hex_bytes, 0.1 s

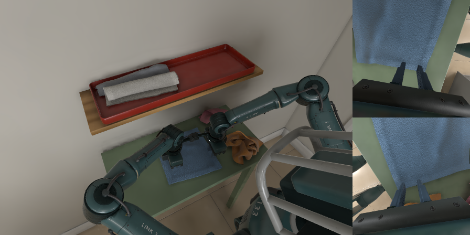R 144 772 483, -2 100 3, -30 -4 95, 30. L -23 772 428, -2 100 3, 30 3 -95, 30. Base. Camera 836, -1 75 67, 100 1 0

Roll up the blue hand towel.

8057DF83381B7F8800BA87FB81D8327F2804800BA1800800800
